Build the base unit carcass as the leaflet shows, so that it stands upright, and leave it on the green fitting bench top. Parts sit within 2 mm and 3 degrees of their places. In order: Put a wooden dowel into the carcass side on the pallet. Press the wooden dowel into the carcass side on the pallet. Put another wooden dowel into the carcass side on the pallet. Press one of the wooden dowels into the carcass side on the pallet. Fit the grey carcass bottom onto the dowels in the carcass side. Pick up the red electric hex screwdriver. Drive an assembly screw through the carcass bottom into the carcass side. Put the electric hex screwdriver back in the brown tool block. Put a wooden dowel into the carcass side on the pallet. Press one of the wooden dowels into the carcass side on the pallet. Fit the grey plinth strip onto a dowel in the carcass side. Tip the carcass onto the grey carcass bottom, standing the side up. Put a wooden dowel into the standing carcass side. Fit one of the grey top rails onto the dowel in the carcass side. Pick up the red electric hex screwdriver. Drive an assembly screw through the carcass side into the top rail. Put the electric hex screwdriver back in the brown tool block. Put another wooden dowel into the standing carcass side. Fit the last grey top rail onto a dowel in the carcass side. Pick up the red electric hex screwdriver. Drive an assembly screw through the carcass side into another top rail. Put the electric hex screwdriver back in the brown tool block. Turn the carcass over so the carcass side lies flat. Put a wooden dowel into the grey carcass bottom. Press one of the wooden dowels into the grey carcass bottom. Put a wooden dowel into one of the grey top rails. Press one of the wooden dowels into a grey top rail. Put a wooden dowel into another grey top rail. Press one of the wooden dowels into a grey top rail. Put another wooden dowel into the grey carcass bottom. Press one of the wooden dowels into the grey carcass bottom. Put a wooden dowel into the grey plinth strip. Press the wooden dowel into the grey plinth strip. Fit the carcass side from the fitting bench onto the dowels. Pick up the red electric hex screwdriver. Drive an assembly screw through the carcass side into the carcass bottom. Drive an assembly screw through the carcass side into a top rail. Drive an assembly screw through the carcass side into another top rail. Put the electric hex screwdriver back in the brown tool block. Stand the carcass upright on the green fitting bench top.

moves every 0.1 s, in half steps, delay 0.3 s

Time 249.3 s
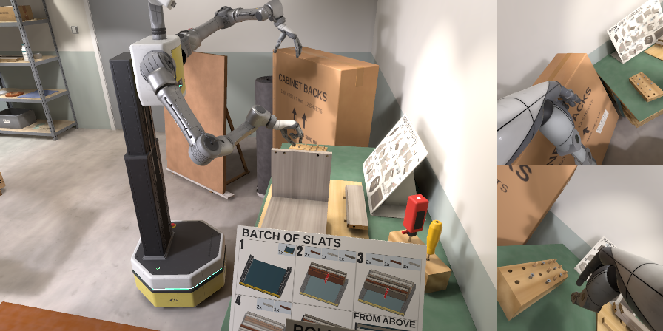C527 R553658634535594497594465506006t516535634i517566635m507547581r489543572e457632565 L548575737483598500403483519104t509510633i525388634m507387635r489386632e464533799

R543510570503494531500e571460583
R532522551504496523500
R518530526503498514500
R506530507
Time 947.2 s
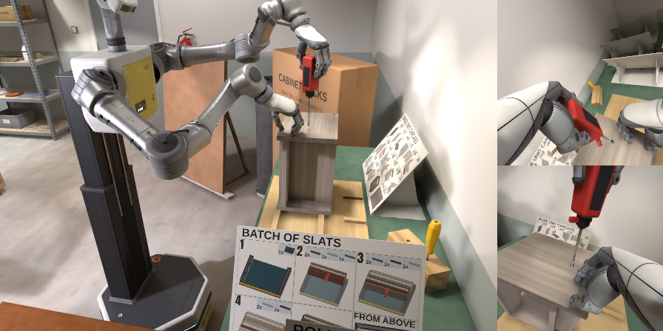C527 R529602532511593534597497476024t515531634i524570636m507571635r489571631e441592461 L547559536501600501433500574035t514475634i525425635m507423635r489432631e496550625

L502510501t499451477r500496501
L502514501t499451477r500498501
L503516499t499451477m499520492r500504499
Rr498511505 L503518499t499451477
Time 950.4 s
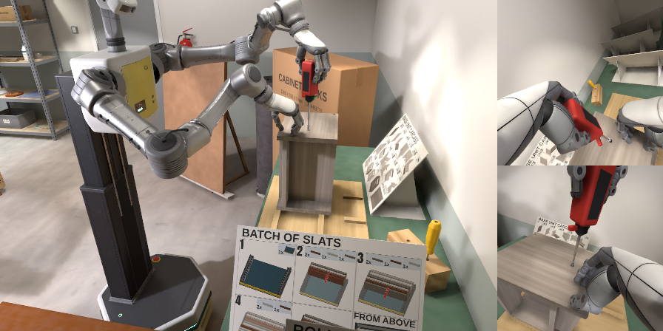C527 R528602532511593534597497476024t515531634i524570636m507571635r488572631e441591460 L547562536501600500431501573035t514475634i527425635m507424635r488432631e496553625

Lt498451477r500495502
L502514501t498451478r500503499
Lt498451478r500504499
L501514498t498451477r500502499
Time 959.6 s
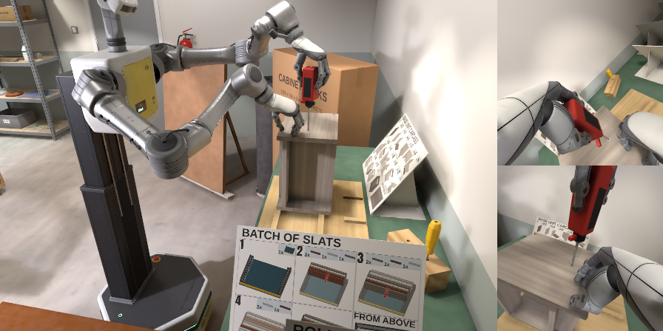C527 R529602531511593534597497476024t515531634i524570636m507571635r489570631e441591460 L547567536500600501409500542035t514476634i529426635m510423635r489434630e496555622

L499470502t507448475m496519493r500504499
Rr497514505 L497464501t507448475r500496501
Rr497514505 Lt507448475i497531488r500494502
L501502498t507449475
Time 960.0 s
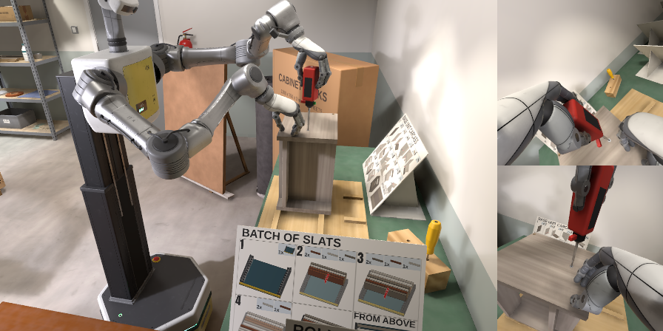C527 R529602531511593534597497476024t515531634i524570636m507571635r489570631e441591460 L548563536501600500409501541035t514476634i525425635m508423635r489437630e495553621

Lt507449475r500503499
Lt506449476m499518494r500505498
Lt506449476
Rr498513504 Lt506449476r500499500
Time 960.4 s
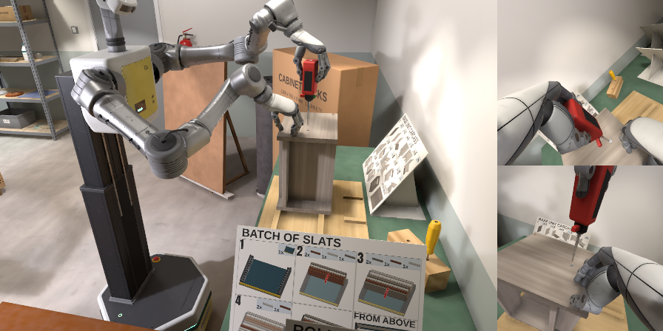C527 R529602531511593534597497476024t515531634i524570636m507571635r489571632e441591460 L547562536501600500408500540035t514475634i524424635m507423636r489432631e495552620

L502500501t506449475
Rr498513503 Lt506449475r500499500
Lt506449476r500502499
Lt506449476r500503499
Lt506449476
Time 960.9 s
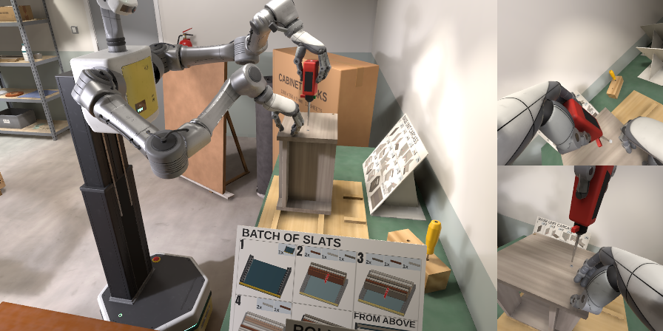C527 R529602531511593534597497476024t515531634i524570636m507571635r489571632e441591460 L547562536500600500408500540035t514475634i524424635m507423636r489434630e495552620

Rr497513504 Lt505449475r500501500
L500492500500508500500t505449475r500498501
L500478500500518500500t505449475r500497501
Rr497512505 L500470504500524500500t505449476
L502468511500526500500t505449476r500499500
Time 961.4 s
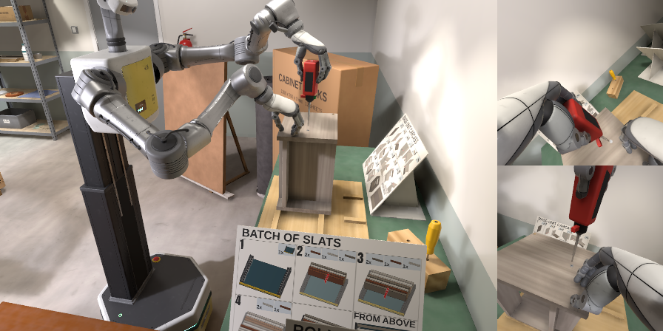C527 R529602531511593534597497476024t515531634i524570636m507571635r489572631e441591460 L547562536500600501409500541035t514475634i524424635m507423636r488436629e495552621

L510480536500522500500t505449476r500502499e504490534
L519498567500514500500t505449476r500503499e508504563
L527510592500508500500t504449476
L529514603497506501500t504449476r500501500
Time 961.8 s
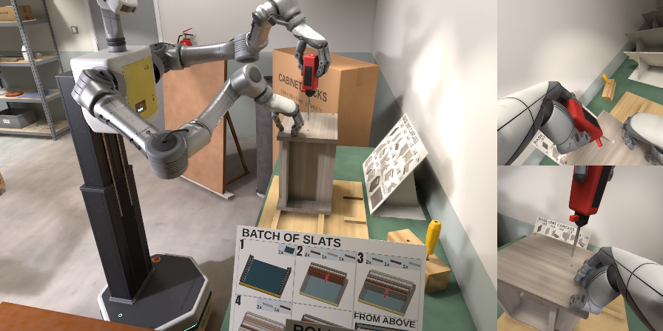C527 R529602531511593534597497476024t515531634i524570636m507571635r489571631e441591460 L548556538501600501418500557035t514475634i524424635m507423636r488434630e496549625

L528514605499504502500t504449476r500498501
L529514603500504500500t504449476r500497501
L527514601500506500500t504449476m500518493
Rr497513505 L527514601500506500500t504450476r500499500
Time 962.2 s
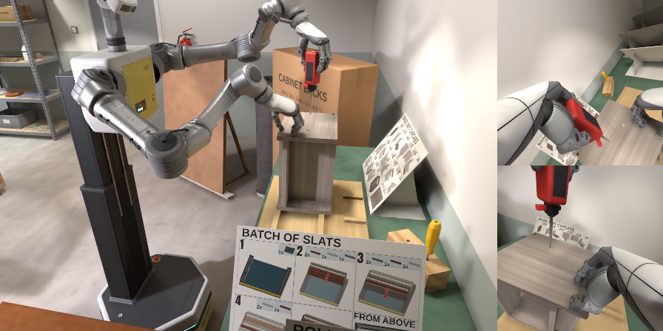C527 R529602531511593534597497476024t515531634i524570636m507571635r489571631e441591460 L553558558501600500421501562035t514475634i524424635m507423636r488436630e497554643

L528512599500506500500t504450476r500502499
L527514601t503449476r500502500
L528522599500504500500t503449476
L528532594500506500500t503449476r500499501
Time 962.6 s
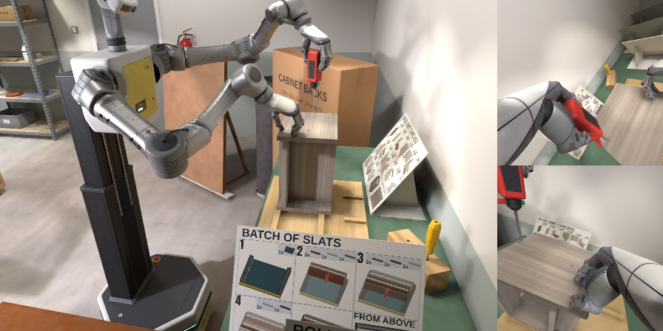C527 R529602532511593534597497476024t515531634i524570636m507571635r488571631e441591460 L559562581502600499424502565035t514475634i524424635m508423636r488434630e494559660

Rr498513504 L526546587500506500500t503449476r500495501
L523560580502504501500t503449476
L518572569502504501500t503449476r500497501e479536543
L516582558500504500500t503449476r500506498e478538541
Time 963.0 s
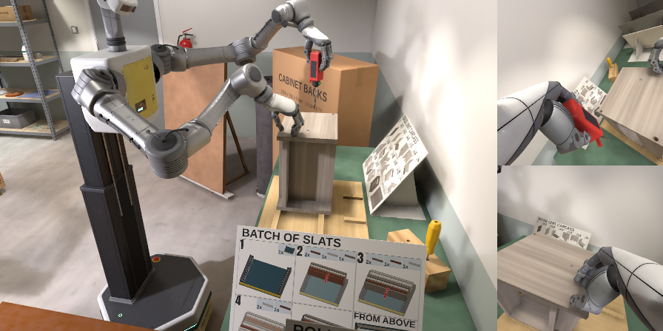C527 R529602532511593534597497476024t515531634i524570636m507571635r488571631e441591460 L565568603502600499427503568035t514475634i524424635m508423636r488435630e490564674

L515588551500504500500t503449476
L513592550t502450476r500503499
L514590548500502500500t502449476r500496501
L514590548500504500500t502449476r500495502
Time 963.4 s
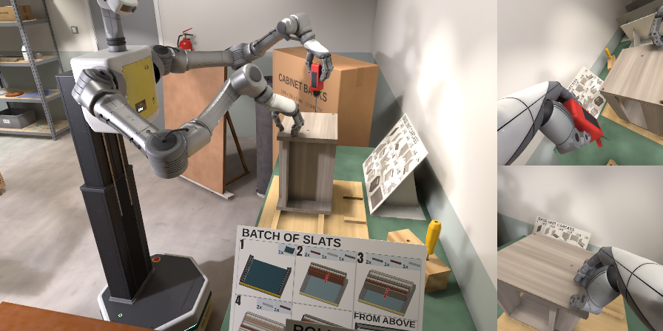C527 R529602532511593534597497476024t515531634i524570636m507571635r488571631e441591460 L569585618502600499429502571035t514475634i524424635m508423636r488434630e485572683

L514586548500504500500t502450476r500498501
L512582546500504500500t502450476r500503499
L510566536t502450476r500502499
L506546524t502449476r501500500
